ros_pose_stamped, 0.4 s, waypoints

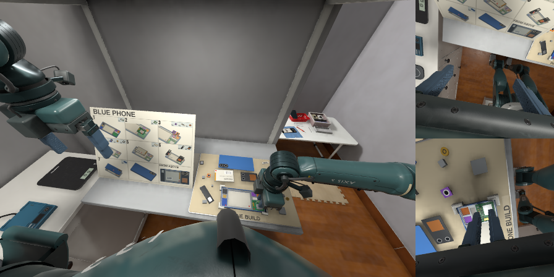R 340 -152 48, 0 0 -100, -100 0 0, 14. L 290 324 306, 1 0 -100, 0 -100 0, 110. Base. Camera 111 10 543, 73 9 -68, 13 -99 0
right_pose: {position: {x: 0.3403, y: -0.1515, z: 0.0481}, orientation: {x: -0.708, y: 0.707, z: 0.000, w: 0.000}}
right_gripper: {position: 0.0145}
left_pose: {position: {x: 0.2896, y: 0.3239, z: 0.3061}, orientation: {x: 1.000, y: 0.001, z: 0.003, w: 0.002}}
left_gripper: {position: 0.1100}
base: {forward: 0.0000, left: 0.0000, turn_left: 0.000}

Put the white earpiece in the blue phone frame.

right_pose: {position: {x: 0.4956, y: -0.1959, z: 0.0611}, orientation: {x: -0.784, y: 0.621, z: 0.000, w: 0.001}}
right_gripper: {position: 0.0162}
left_pose: {position: {x: 0.2898, y: 0.3239, z: 0.3059}, orientation: {x: 1.000, y: 0.001, z: 0.003, w: 0.003}}
base: {forward: 0.0000, left: -0.0001, turn_left: 0.000}
